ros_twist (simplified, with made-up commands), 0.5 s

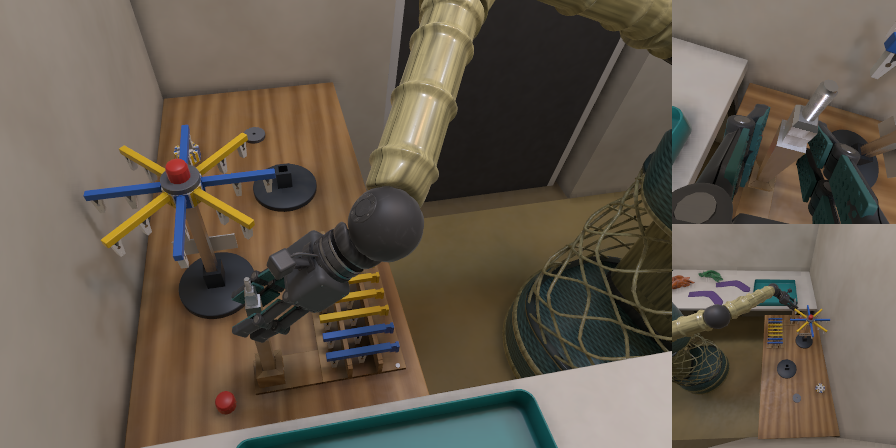R 1043 -19 940, 72 -16 -67, -21 -98 0, 40. Base. Camera 1056 314 1497, -24 -60 -76, -93 37 0

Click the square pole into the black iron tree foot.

twist: {linear: {x: 0.000, y: 0.000, z: 0.016}, angular: {x: 0.00, y: 0.00, z: 0.01}}
gripper: {position: 0.000}
cmd_vel: {linear: {x: 0.000, y: 0.000}, angular: {z: 0.000}}
